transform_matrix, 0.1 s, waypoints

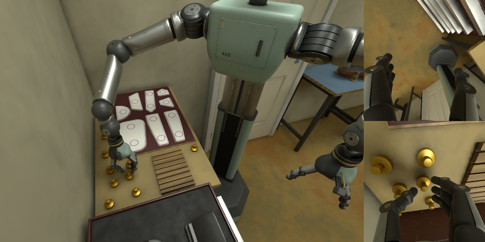R 548 -301 908, 7 22 -97, -76 65 9, 29, tips 0 -24 145, 23 23 147, 0 23 147, -23 23 146. L 379 382 1116, -1 0 -100, 0 -100 0, 126, tips 0 76 145, 23 -74 147, 0 -74 147, -23 -74 147. Base. Camera 866 166 1676, -64 -37 -67, -51 86 2
right matrix: -0.650 -0.757 0.071 0.548 -0.731 0.648 0.217 -0.301 -0.210 0.089 -0.974 0.908; gripper: 0.029; thumb: 0.000 -0.024 0.145; index: 0.023 0.023 0.147; middle: 0.000 0.023 0.147; ring: -0.023 0.023 0.146
left matrix: 1.000 0.001 -0.007 0.379 0.001 -1.000 -0.001 0.382 -0.007 0.001 -1.000 1.116; gripper: 0.126; thumb: 0.000 0.076 0.145; index: 0.023 -0.074 0.147; middle: 0.000 -0.074 0.147; ring: -0.023 -0.074 0.147
base: 0.000 0.000 0.000

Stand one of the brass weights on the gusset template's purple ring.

right matrix: -0.650 -0.757 0.072 0.548 -0.731 0.648 0.215 -0.301 -0.209 0.088 -0.974 0.906; gripper: 0.026; thumb: 0.000 -0.022 0.145; index: 0.023 0.021 0.147; middle: 0.000 0.021 0.147; ring: -0.023 0.022 0.146
left matrix: 1.000 0.001 -0.001 0.379 0.001 -1.000 0.000 0.381 -0.001 0.000 -1.000 1.115
